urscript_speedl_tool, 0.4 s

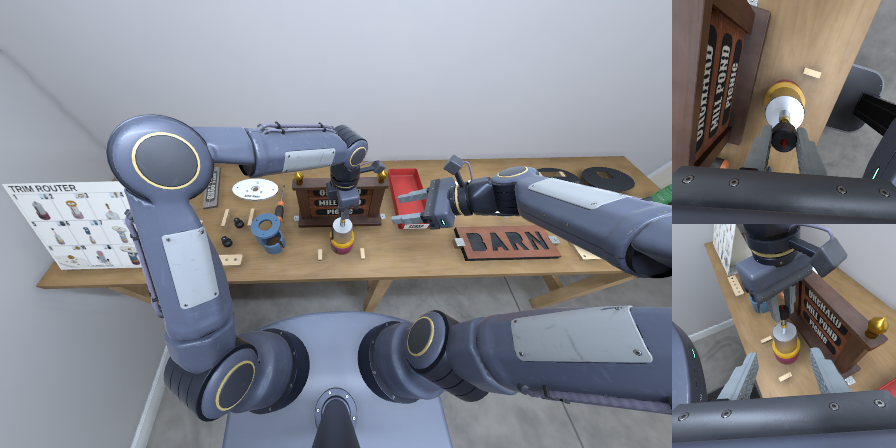R 160 441 338, -73 62 29, 37 0 93, 60. L 21 521 393, 0 100 1, 24 1 -97, 27. Base. Head -3 56. Camera 729, 0 83 55, 100 0 0

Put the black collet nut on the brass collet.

speedl(in_tool([0.000, 0.000, 0.000, 0.00, 0.00, 0.00]), a=5) # right
rq_move(117) # right
speedl(in_tool([-0.001, 0.001, 0.077, 0.00, 0.00, 0.00]), a=5) # left
rq_move(255) # left
set_base([0.000, 0.000, 0.000])
set_head([0.00, 0.00])
